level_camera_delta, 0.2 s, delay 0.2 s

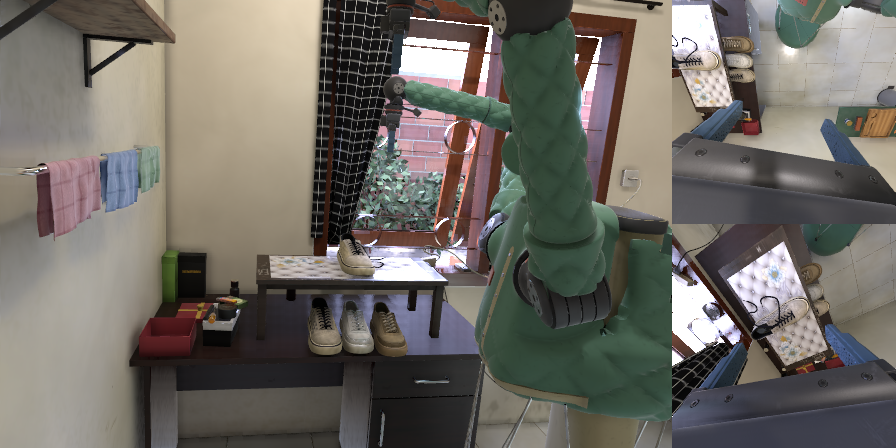R 200 39 1723, -1 100 1, -9 0 -100, 110. L 137 -172 1206, 0 100 1, -9 1 -100, 110. Base. Camera 1457, 1 19 98, 100 -6 0

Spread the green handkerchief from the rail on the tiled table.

R469527533519495524500 L477524526525476500500 B500500500
